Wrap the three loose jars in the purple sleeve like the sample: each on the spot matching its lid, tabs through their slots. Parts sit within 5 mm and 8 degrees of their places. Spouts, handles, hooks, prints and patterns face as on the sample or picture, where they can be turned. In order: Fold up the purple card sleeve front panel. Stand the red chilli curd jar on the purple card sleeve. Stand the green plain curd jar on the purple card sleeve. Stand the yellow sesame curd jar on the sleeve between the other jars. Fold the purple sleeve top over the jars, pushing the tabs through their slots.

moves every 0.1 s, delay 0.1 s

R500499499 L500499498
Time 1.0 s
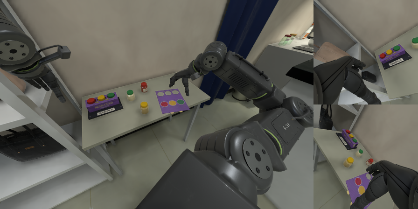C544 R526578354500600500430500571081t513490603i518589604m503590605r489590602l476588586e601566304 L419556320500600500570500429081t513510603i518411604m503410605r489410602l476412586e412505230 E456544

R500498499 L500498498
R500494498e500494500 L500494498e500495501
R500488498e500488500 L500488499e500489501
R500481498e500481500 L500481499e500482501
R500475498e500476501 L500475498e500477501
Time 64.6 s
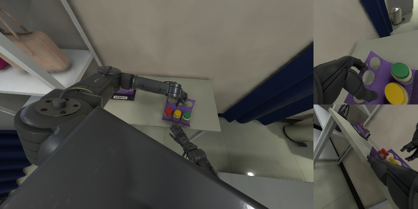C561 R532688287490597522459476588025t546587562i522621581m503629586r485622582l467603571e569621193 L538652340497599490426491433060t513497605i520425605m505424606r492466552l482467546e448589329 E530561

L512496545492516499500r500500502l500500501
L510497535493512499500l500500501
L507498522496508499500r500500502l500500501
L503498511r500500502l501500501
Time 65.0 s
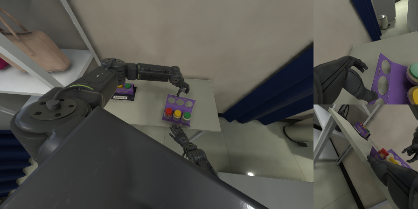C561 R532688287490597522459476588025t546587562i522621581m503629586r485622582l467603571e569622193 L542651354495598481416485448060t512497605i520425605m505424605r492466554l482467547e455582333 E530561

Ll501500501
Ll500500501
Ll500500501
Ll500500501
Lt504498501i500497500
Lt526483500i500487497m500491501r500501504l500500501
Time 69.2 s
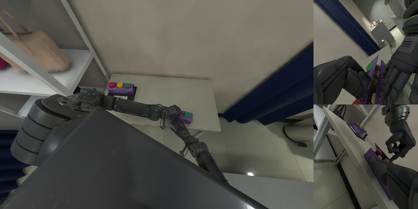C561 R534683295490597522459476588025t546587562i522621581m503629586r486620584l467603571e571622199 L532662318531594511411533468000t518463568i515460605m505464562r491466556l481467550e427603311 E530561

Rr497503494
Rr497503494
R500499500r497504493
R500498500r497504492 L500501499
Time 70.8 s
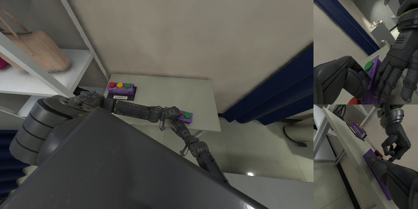C561 R534682296490597522459476588025t546587562i522621581m503629586r485624577l467603571e571622199 L532664317532594512412534468000t518463568i514459605m505464562r491466556l481467550e427604309 E530561

R500499502r499499502 L500501499i500503499
Rr499498503
R500500501r498498503
R500502501 L500503498
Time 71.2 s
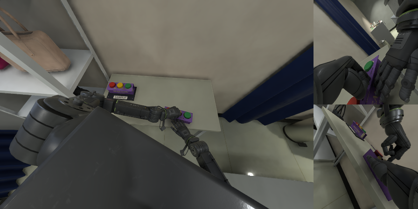C561 R534682297490597522459475588025t546587562i522621581m503629586r486624579l467603571e571622200 L532664317532594512412534468000t518463568i514459605m505464562r491466556l481467550e427604309 E530561

R500504500 L500504498
R500505499r497498502 L500506498i500503499
R500505498 L500508499
R500504498 L500510499
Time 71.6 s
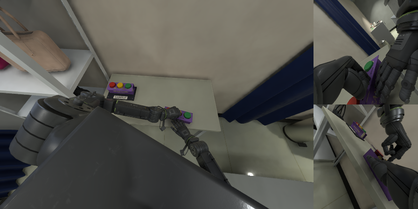C561 R534682297490597522459475588025t546587562i522621581m503629586r486622581l467603571e571622200 L532664317533594512412535468000t518463568i514459605m505464562r491466556l481467550e427605309 E530561

R500499500500500500500r498499501 L500500500500500500500
Rr501500500
L501500500500500501500
L500500500i500503499
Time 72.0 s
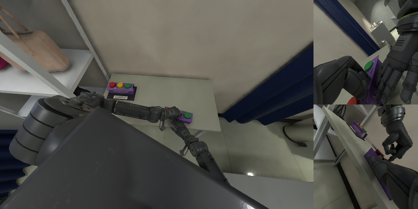C561 R534683297490597522459476588025t546587562i522621581m503629586r484620583l467603571e571622201 L532664317533594512412535468000t518463568i514460605m505464562r491466556l481467550e427605308 E530561

hold
Rr500502498
hold
Rr500502497 L499499499
Rr499502497 L499497499
R500499498 L500496500i500501499
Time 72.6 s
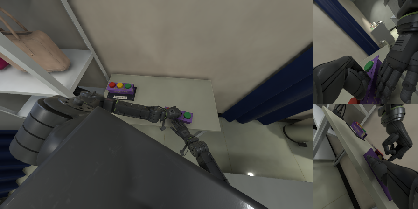C561 R534683296490597522459476588025t546587562i522621581m503629586r486621583l467603571e571622200 L532664317532594512412535468000t518463568i515461604m505464562r491466556l481467550e427604309 E530561

R500498497r499501499
L500498500
Li500501500
Li500501500
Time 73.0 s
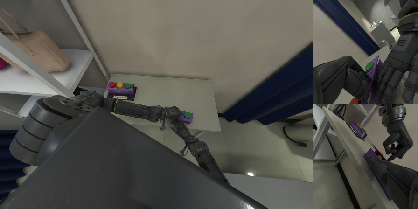C561 R534682296490597522459476588025t546587562i522621581m503629586r486621582l467603571e571622199 L532663317532594512412534468000t518463568i515462604m505464562r491466556l481467550e427604309 E530561

Rr499501499 Li499500500
Rr498501499 Li500499500
hold
Rr498502499 L500501499
Rr498502498 L500503499
L500504498
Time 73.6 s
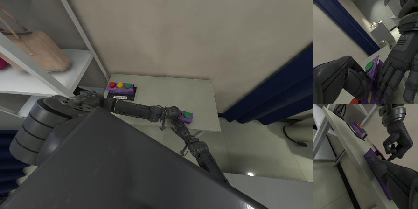C561 R534682296490597522459476588025t546587562i522621581m503629586r486621582l467603571e571622199 L532663317532594512412535468000t518463568i515462604m505464562r491466556l481467550e427604309 E530561

Rr498502497 L500504498
hold
hold
R500499500r498502498 L499501499i499498501
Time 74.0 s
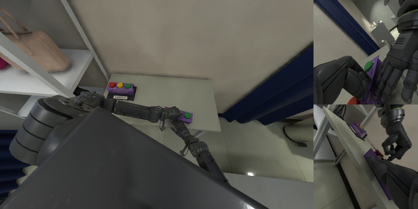C561 R534682296490597522459476588025t546587562i522621581m503629586r485622582l467603571e571622199 L532664317532594512412535468000t518463568i515462604m505464562r491466556l481467550e427605308 E530561

hold
R500499501
Rr498500499 Li499498500
Rr499500500 Li499498500
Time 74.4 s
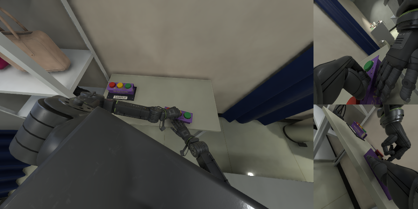C561 R534682296490597522459476588025t546587562i522621581m503629586r485623581l467603571e571622200 L532664317532594512412535468000t518463568i515461604m505464562r491466556l481467550e427605308 E530561

R500500501
R500500501r499501499 L500501499
Rr499502498
hold
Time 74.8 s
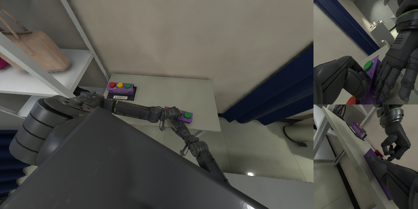C561 R534682296490597522459475588025t546587562i522621581m503629586r485622581l467603571e571622200 L532664317532594512412535468000t518463568i515461604m505464562r491466556l481467550e427605308 E530561

hold
Li499497500
R500501500r499501499 L500501500
R500502500r498501498 L501503500
R500503500 L501505501
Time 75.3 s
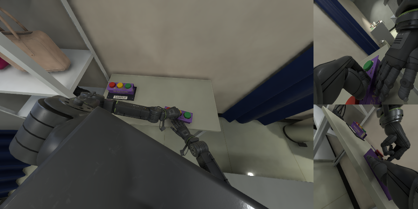C561 R534682297490597522459475588025t546587562i522621581m503629586r485623581l467603571e571622200 L532665317532594512412534468000t518463568i515460604m505464562r491466556l481467550e427605308 E530561

R500503499 L501505501i499497500
Rr499501498 L500505500
R500501499r499502497 L500504500i499496500
Rr499502496 L500504500i499496501
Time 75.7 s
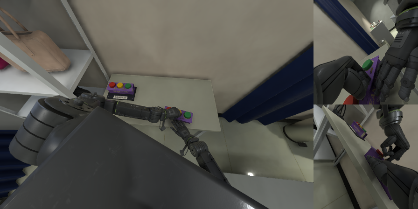C561 R534683297490597522459475588025t546587562i522621581m503629586r485621583l467603571e571622200 L532666317532594512412535468000t518463568i515461604m505464562r491466556l481467550e428606308 E530561

Rr499502496 L500503500i499495501
Rr500502497
Li499494501
Li499494501
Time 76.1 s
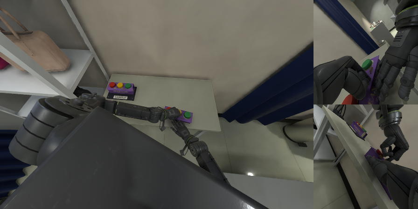C561 R534683297490597522459476588025t546587562i522621581m503629586r484621583l467603571e571622201 L532667317533594512412535468000t518463568i515461604m505464562r491466556l481467550e428606307 E530561

Rr501502498 Li499493501
Li498493501
Li498492501
Rr500502497
hold
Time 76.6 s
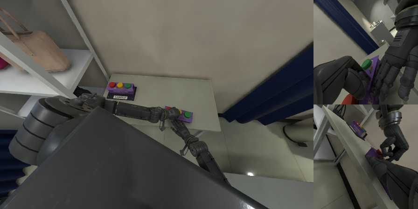C561 R534683297490597522459476588025t546587562i522621581m503629586r485622582l467603571e571622201 L532667317533594512412535468000t518463568i514459605m505464562r491466556l481467550e428606307 E530561

Li499494501
R499500496 L499498499i499494501
R497499486r500501498 L498484499i499494501
R496497474 L494469499
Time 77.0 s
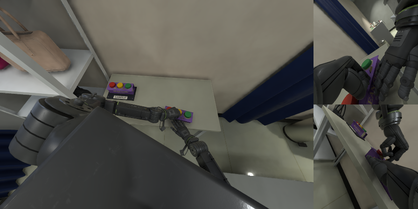C561 R534683297490597522459476588025t546587562i522621581m503629586r485622582l467603571e571622200 L532667317533594512412535468000t518463568i514457605m505464562r491466556l481467550e428606307 E530561

R501492462 L481457500i500499500
R508487458 L467456500499500500500i500503499
R515483462 L458462500i501504499
R518481468 L456470500e460461502
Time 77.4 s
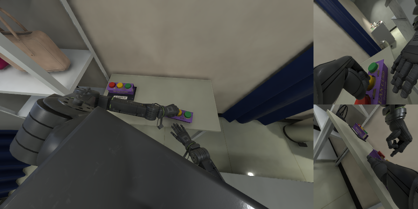C561 R534681287490597522459476588025t546587562i522621581m503629586r486621584l467603571e572620191 L527656317532594512412534468000t518463568i514458605m505464562r491466556l481467550e421599310 E530561

R518483476 L461478500i500499500
R516486481 L468483501i500499500
R510491488 L480490500
hold
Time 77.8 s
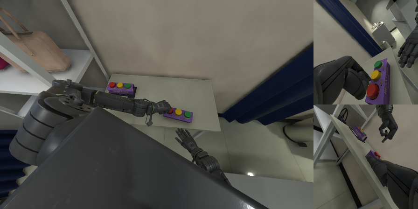C561 R540676278490597522459475588025t546587562i522621581m503629586r486621584l467603571e578614182 L514648318532594511412534468000t518463568i515461604m505464562r491466556l481467550e409588311 E530561

Li500499500
hold
Li500499500
hold
Lt500499502i499495501m500500501
Lt499501515i498482504m500498512r500501505l501501501
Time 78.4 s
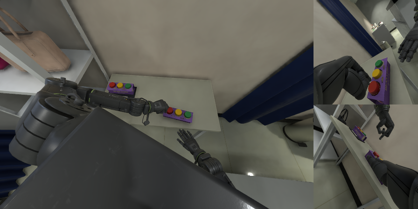C561 R542675276490597522459476588025t546587562i522621581m503629586r486621584l467603571e580613181 L512646318532594511412534468000t518463568i515462604m505464562r491466556l481467550e407586310 E530561

Lt497516532i498467504m499487530r500497524l501502514
Lt495541534i502455500m498462540r498473544l499489534
Lt496545521i503461497m499454530r496450541l494461538
Lt498532506i504476496m500462514r497448523l494444522
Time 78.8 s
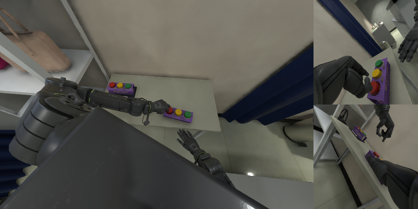C561 R542675276490597522459476588025t546587562i522621581m503629586r486621584l467603571e580613181 L512646318532594511412534468019t515476598i514436608m504453591r491464580l482470565e407586310 E530561

Rr499502498 Lt499515499i502488497m500477502r501469504l497458505
Rr499502497 Lt500506499m500489500r502485498l500477494
Ll501492496
hold
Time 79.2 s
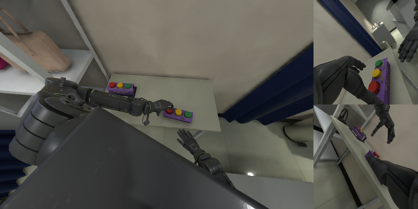C561 R542675276490597522459476588025t546587562i522621581m503629586r485622582l467603571e580613181 L512646318532594511412534468081t513509604i517413605m504412605r489414603l476417588e407586310 E530561

Rr500499500
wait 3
Rr500500501
hold
hold
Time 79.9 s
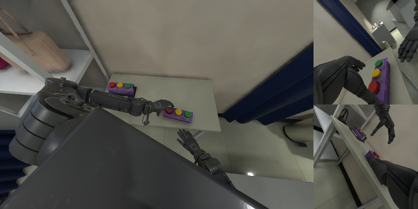C561 R542675276490597522459476588025t546587562i522621581m503629586r485621581l467603571e580613181 L512646318532594511412534468081t513511603i517411604m504411605r490411602l477412586e407586310 E530561

hold
hold
Rr500500499
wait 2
Rr500501500
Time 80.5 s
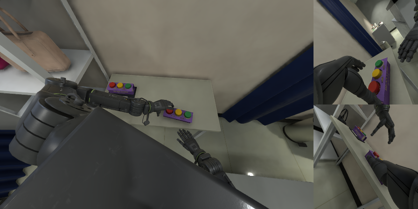C561 R542675276490597522459476588025t546587562i522621581m503629586r485621582l467603571e580613181 L512646318532594511412534468081t513511603i517411604m504411605r490411602l477412586e407586310 E530561

Rr500500501
Rr500500501
hold
hold
Rr500500499
hold
Rr500500499
done
